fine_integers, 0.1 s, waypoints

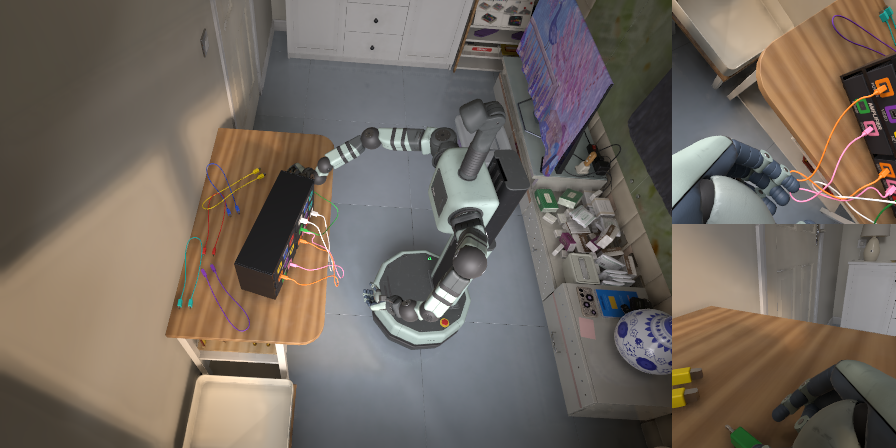R 686 -376 30, 74 -5 -67, -6 -100 0, 13, tips 13 21 104, 12 58 106, 6 37 62, -8 34 56. L 417 305 219, 28 -94 -19, -43 -30 86, 24, tips 12 -21 104, 18 -58 106, 3 -57 105, -10 -58 102. Base. Camera 674 965 1658, -10 -54 -83, -99 9 5
68581,-37639,3035,28413,-801,12729,1336,1253,2118,10440,1247,5751,10553,551,3677,6226,-838,3377,5571,41664,30547,21894,17849,-2055,5770,2363,1245,-2136,10410,1764,-5790,10557,350,-5728,10505,-1041,-5784,10217,0,0,0

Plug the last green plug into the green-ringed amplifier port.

68961,-37875,1235,28363,-987,12860,1397,1254,2083,10448,1235,5770,10549,544,3691,6146,-839,3377,5562,41671,30568,21869,17805,-2126,5717,2355,1256,-2110,10413,1758,-5729,10463,352,-5746,10511,-1043,-5778,10220,31,-32,-1
